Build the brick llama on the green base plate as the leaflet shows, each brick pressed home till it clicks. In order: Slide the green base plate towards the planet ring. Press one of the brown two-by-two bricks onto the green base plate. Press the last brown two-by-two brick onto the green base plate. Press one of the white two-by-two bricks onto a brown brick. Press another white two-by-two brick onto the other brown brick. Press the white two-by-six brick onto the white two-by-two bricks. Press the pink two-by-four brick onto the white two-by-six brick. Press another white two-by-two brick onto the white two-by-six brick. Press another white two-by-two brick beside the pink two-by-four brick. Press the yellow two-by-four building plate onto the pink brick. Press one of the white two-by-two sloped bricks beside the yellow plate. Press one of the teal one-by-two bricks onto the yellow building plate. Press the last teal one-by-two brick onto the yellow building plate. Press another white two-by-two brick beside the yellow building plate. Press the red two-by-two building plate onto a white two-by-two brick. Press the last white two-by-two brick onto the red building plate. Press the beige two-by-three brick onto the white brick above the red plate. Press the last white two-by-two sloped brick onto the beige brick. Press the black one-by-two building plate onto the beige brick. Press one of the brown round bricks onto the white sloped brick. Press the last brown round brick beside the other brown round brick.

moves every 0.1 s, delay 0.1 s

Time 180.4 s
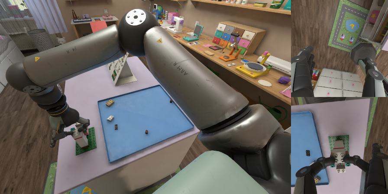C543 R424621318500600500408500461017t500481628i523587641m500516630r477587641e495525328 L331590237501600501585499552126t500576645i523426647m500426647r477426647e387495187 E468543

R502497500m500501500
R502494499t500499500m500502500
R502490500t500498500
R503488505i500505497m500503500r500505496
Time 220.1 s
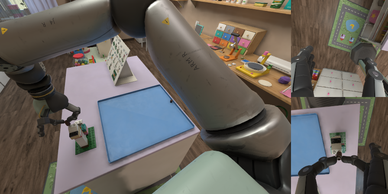C543 R421603319500600500408500461009t500485629i523581644m500512631r477588640e495512319 L332590237501600500585499552126t500576645i523426647m500426647r477426647e388495186 E468543

hold
hold
R501503500
R501507501501500500500
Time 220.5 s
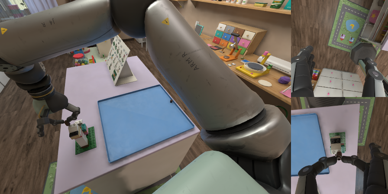C543 R421603319500600500408500461009t500485629i523581644m500512631r477588640e495512319 L331590237501600501585499552126t500576645i523426647m500426647r477426647e388495187 E468543

hold
hold
hold
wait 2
R502500500
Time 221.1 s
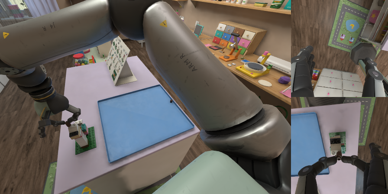C543 R421605320500600501408500461009t500485629i523581644m500512631r477588640e495513319 L331590237501600501585499552126t500576645i523426647m500426647r477426647e388495186 E468543

R502501500
R502502500
R502502500
hold
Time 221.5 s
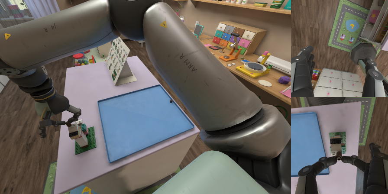C543 R421606320500600501408500461009t500485629i523581644m500512631r477588640e495513320 L331590237501600501585499552126t500576645i523426647m500426647r477426647e388495186 E468543

hold
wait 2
R502501499
R502503499
R502504499
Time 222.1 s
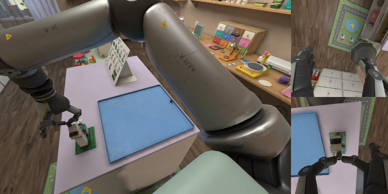C543 R421606320500600501408500461009t500485629i523581644m500512631r477588640e495513320 L331590237501600501585499552126t500576645i523426647m500426647r477426647e388495186 E468543

R502505499
R502504500
Ri500499500m500490495
hold
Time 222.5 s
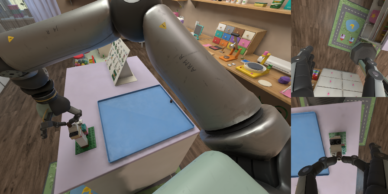C543 R421607320500600501408500461009t500485629i523581644m500512630r477588640e495514320 L331590237501600501585499552126t500576645i523426647m500426647r477426647e388495187 E468543

hold
R502502499t500504498m500495498
R501500499t500500501m500499500
R501499499t500499500m500501500
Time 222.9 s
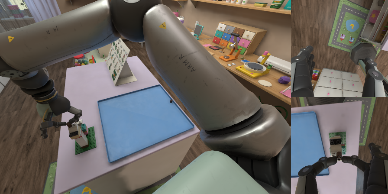C543 R421607320500600501408500461009t500485629i523580644m500512630r477588640e495514320 L331590237501600501585499552126t500576645i523426647m500426647r477426647e388495187 E468543

R502498499
R502494499t500498500m500502500
R502489500t500496500i500508496m500504500r500505497
R503482501500499500500t500497500i500515491m500504500r500506496
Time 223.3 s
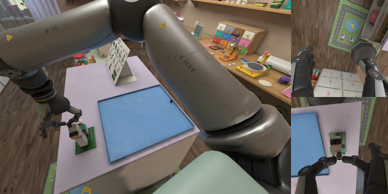C543 R421605320500600501408500461012t500484629i523580644m500513630r477589640e495513320 L331590237501600501585499552126t500576645i523426647m500426647r477426647e388495186 E468543

R507477503500498500500i500516490r500506496
R522478511500495500500i500513491r500506495
R538482521500491500500i500510493r500505496e534482512
R549489529500488500500i500507495r500507494
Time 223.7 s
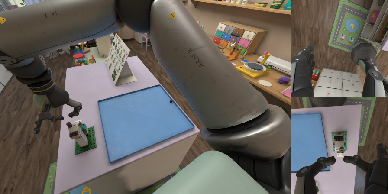C543 R427597323500600501410501456017t500482629i523597634m500517631r477595636e505506322 L332590237501600501585499552126t500576645i523426647m500426647r477426647e388495187 E468543

R554496532500487500500r500506495
R555501532500486500500r500505496
R554504532500485500500i500501499e546495514
R553509532500485499500
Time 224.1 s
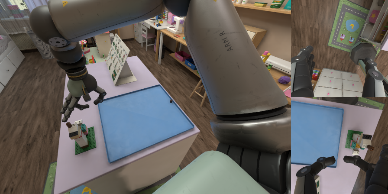C543 R450596337499600500421500438018t500481629i523602630m500517631r477602629e526503330 L331590237501600501585499552126t500576645i523426647m500426647r477426647e387495186 E468543

R553515531501484499500
R552521530501484500500
R551524530500484500500e540519517
R550525529500483500500e540528519
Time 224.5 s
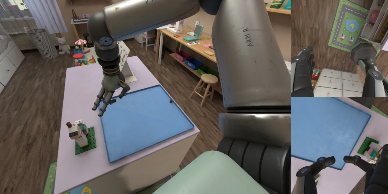C543 R470602349500600501436500423018t500481629i523602629m500517631r477602630e541505334 L331590237501600501585499552126t500576645i523426647m500426647r477426647e387495186 E468543

R550526529500483499500e538526514
R550526529501484499500e537527511
R550525529501484500500e537527508
R551526529500483500500e535527505
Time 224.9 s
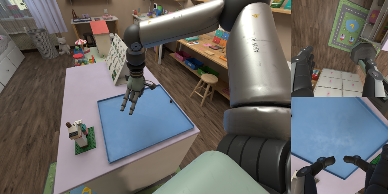C543 R491613362500600500458500409018t500481629i523602629m500517631r477602630e559516341 L331590237501600501585499552126t500576645i523426647m500426647r477426647e387495186 E468543

R551526530501483499500e532527503
R550526529501485499500
R549525529501485500500e528525499
R550525529501486500500e525525498
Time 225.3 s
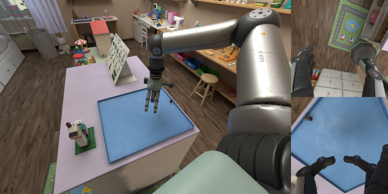C543 R513625375500600500481500402018t500481629i523602629m500517631r477602630e574528341 L331590237501600501585499552126t500576645i523426647m500426647r477426647e387495186 E468543

R550526528500487500500e522526498
R546525527501488500500e517523498
R542525524501490499500e512522499
R529522516501494499500e505518501
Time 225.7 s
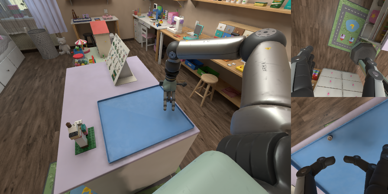C543 R536638389499600500503500400018t500481629i523602629m500517631r477602630e586541340 L331590237501600501585499552126t500576645i523426647m500426647r477426647e387495186 E468543

R515518508e503514501
R506509503
hold
R500499499
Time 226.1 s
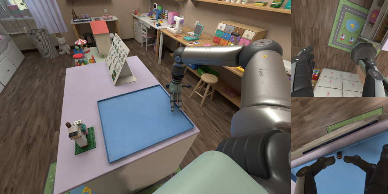C543 R543645392500600500507500400018t500481629i523602629m500517631r477602630e587545340 L331589237501600500585499552126t500576645i523426647m500426647r477426647e387495186 E468543

hold
hold
hold
R499499499
hold
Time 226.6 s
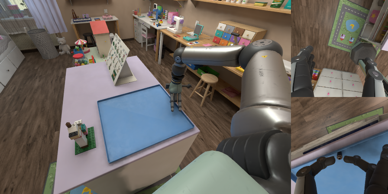C543 R543645392500600500507500400018t500481629i523602629m500517631r477602630e587545340 L331589237501600501585499552126t500576645i523426647m500426647r477426647e387495186 E468543

hold
R500499499
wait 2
R499500499500499500500
R497501498
R497502499
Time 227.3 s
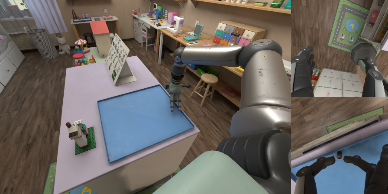C543 R542645392500600500508500400018t500481629i523602629m500517631r477602630e587545341 L331589237501600501585499552126t500576645i523426647m500426647r477426647e387495186 E468543

R499503499
R500504499
R500505499
R500503499
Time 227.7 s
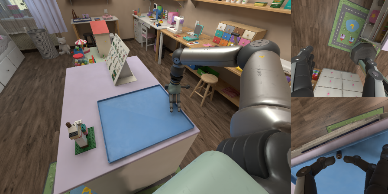C543 R541646392500600500508500400018t500481629i523602629m500517631r477602630e586546341 L331590237501600501585499552126t500576645i523426647m500426647r477426647e387495186 E468543

hold
R501499499
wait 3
R501499500t500504500m500497500
R502499500t500505500m500495500
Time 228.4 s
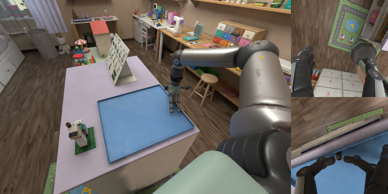C543 R541647392500600500508500400018t500481629i523602629m500517631r477602630e586546341 L331589237501600501585499552126t500576645i523426647m500426647r477426647e387495186 E468543

Rt500505500
Rt500504500m500495500
Rt500499500m500499500
Rt500501498i500499501m500496497r500499500
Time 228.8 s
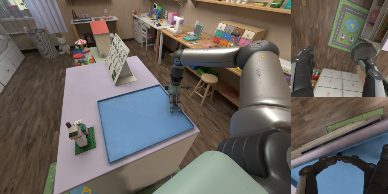C543 R542647392500600500508500400010t500485629i523602629m500513631r477602630e586546341 L331589237501600501585499552126t500576645i523426647m500426647r477426647e387495186 E468543

Ri500495504m500495497r500498502
R501499499t500503498i500494505m500494497r500497503
R501495499i500494505r500498502
R500490499t500504498i500494505r500497503
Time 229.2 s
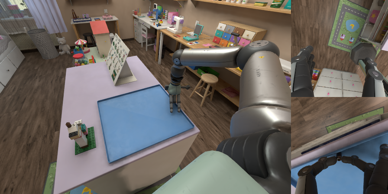C543 R542647392500600500508500400009t500485629i523597634m500512630r477598633e587546341 L331590237501600500585499552126t500576645i523426647m500426647r477426647e387495186 E468543

R499483499t500505498i500494505m500493497r500496503
R496476497t500506497i500495504m500492496r500496503
R484469489500499500500i500497502m500491496r500495503
R469468479500497500500t500507496m500490495r500494504
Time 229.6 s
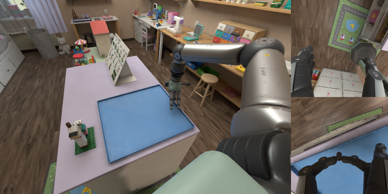C543 R538637390500600500508500400009t500485629i523591638m500512630r477593637e587543340 L331589237501600500585499552126t500576645i523426647m500426647r477426647e387495186 E468543

R456472472500496500500i500499501r500493504e486484504
R450478468499496500500r500493504e477485508
R448482467499496500500i500501499r500493504e473486509
R447483467500496500500r500493504e467481508
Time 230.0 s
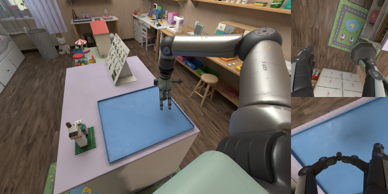C543 R520628379500600500513500401009t500485629i523589640m500512631r477586641e582538342 L331590237501600500585499552126t500576645i523426647m500426647r477426647e387495186 E468543

R447482467500496500500i500499501r500494503e463476506
R447482466499495501500i500496502e460480506
R448483466499495501500e460482504
R448483466499495500500i500498501r500498501e455477500
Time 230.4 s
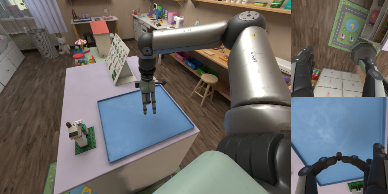C543 R494619363500600500521500402009t500485629i523586642m500512631r477579644e563527345 L331590237501600500585499552126t500576645i523426647m500426647r477426647e387495186 E468543

R447482467500495500500i500497502e452477497
R447482467500495501500i500496502e452483496
R449483467499495501500e453488494
R449483467499495501500i500499500
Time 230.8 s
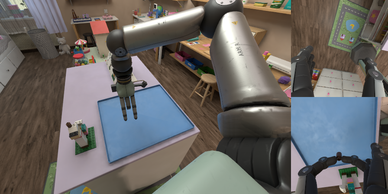C543 R474613351500600500527500404009t500485629i523583643m500512631r477578645e547520343 L331590237501600501585499552126t500576645i523426647m500426647r477426647e387495186 E468543

R448482466500495501500i500498501e449483483
R448482467500495500500e448481478
R449482467500496500500e449487477
R449483467500496501500e451493476
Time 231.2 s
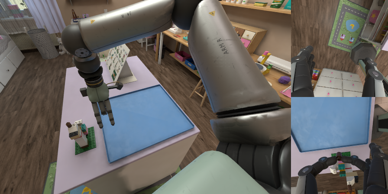C543 R450605336501600500534500406009t500485629i523581644m500512631r477578645e525512337 L331590237501600500585499552126t500576645i523426647m500426647r477426647e387495186 E468543

R451485469500496501500
R456489471
R469499479500498501500
R483508488
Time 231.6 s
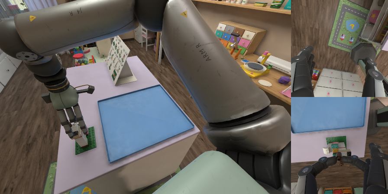C543 R429600323500600500538500408009t500485629i523580645m500512631r477578645e505510326 L331590237501600501585499552126t500576645i523426647m500426647r477426647e388495186 E468543

R494508496
hold
hold
hold
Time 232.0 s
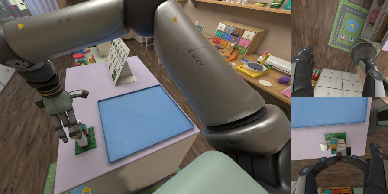C543 R426603321500600500539500408009t500485629i523580645m500512631r477578645e500512324 L332590237501600500585499552126t500576645i523426647m500426647r477426647e388495186 E468543

R502499499
hold
R501500499
R499502499
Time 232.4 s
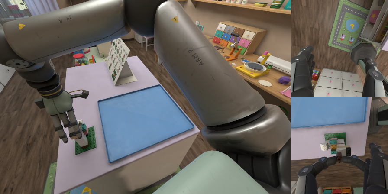C543 R426603321500600500539500408009t500485629i523580645m500512631r477578645e500512324 L331590237501600501585499552126t500576645i523426647m500426647r477426647e388495186 E468543

R498504499500500499500
R500505499
R501504499
hold
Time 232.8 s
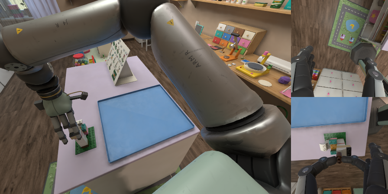C543 R425605321501600500539500408009t500485629i523580645m500512631r477578645e498514323 L331590237501600501585499552126t500576645i523426647m500426647r477426647e388495186 E468543

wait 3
R501499499
hold
R502499499
R503499499
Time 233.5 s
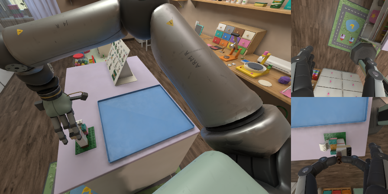C543 R425605321501600500539500408009t500485629i523580645m500512631r477578645e498514323 L331590237501600501585499552126t500576645i523426647m500426647r477426647e388495186 E468543

hold
hold
hold
R501500500
R500500501
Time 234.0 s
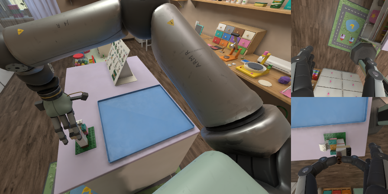C543 R425605321501600500539500408009t500485629i523580645m500512631r477578645e499514323 L331590237501600501585499552126t500576645i523426647m500426647r477426647e388495186 E468543

R500501500
hold
R502501500
R502502500
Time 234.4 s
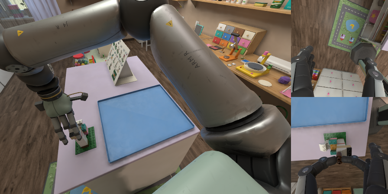C543 R425606321501600500539500408009t500485629i523580645m500512631r477578645e498514323 L331590237501600501585499552126t500576645i523426647m500426647r477426647e388495186 E468543

hold
hold
R501502499
R501504499
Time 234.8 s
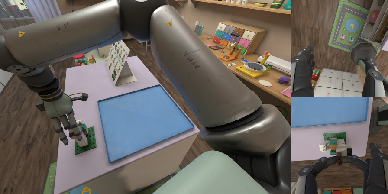C543 R425606321501600500539500408009t500485629i523580645m500512631r477578645e498514324 L331590237501600501585499552126t500576645i523426647m500426647r477426647e388495186 E468543

R502505499
R502505499
hold
hold
R502502499t500505498m500492497
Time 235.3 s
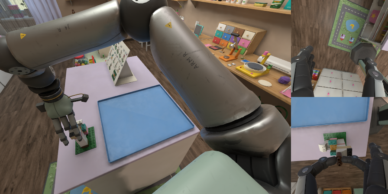C543 R425607321500600500539500408009t500485629i523580645m500512630r477578645e498515324 L331590237501600501585499552126t500576645i523426647m500426647r477426647e387495187 E468543

R501500499t500502499m500497499
R501499499t500499500m500501500
R502497500
R502493500t500498500
R502489500t500497500i500506497m500504500r500507496
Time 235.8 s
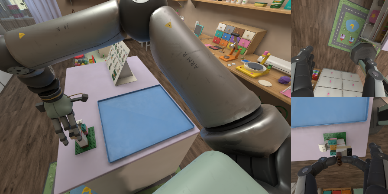C543 R425607321501600500539500408010t500484629i523580645m500512630r477578645e498515324 L331590237501600501585499552126t500576645i523426647m500426647r477426647e388495186 E468543

R505487502t500494500i500513492m500507500r500514492
R511487507t500491501i500517489m500510500r500516491
R523490516t500489501i500515489m500512501r500516490
R534493525t500488500i500511492m500512500r500512491e530492515
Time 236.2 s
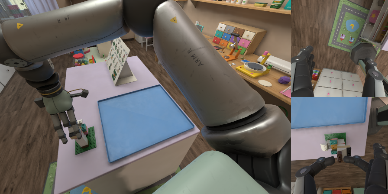C543 R427602322501600500539500408021t500479629i523591638m500518630r477590639e501512324 L331590237501600501585499552126t500576645i523426647m500426647r477426647e388495187 E468543

R541495532t500491500i500506495m500509500e536493517
R544497533i500504497e538496517
R542498532t500497501r500504496e536498514
R537498528t500499500e531498511
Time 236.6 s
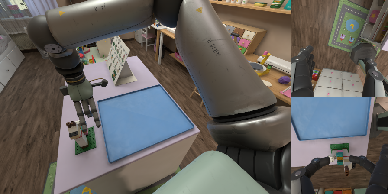C543 R445600337500600500539500408044t500468629i523602630m500530630r477599632e521509333 L331590237501600501585499552126t500576645i523426647m500426647r477426647e387495186 E468543

R528498521e523499507
R519498514r500503498
R511499507
Rr500503497
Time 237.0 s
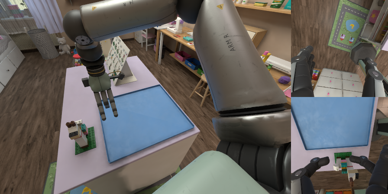C543 R456599345500600500539500408045t500468629i523603629m500531630r477601631e528508335 L331590237501600501585499552126t500576645i523426647m500426647r477426647e387495186 E468543

hold
hold
hold
hold
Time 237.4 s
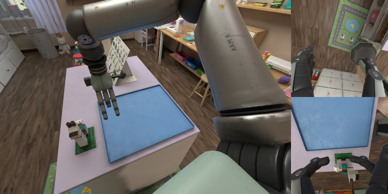C543 R456599345501600500539500408045t500468629i523603629m500531630r477603629e528508335 L331590237501600501585499552126t500576645i523426647m500426647r477426647e387495186 E468543

hold
hold
hold
hold
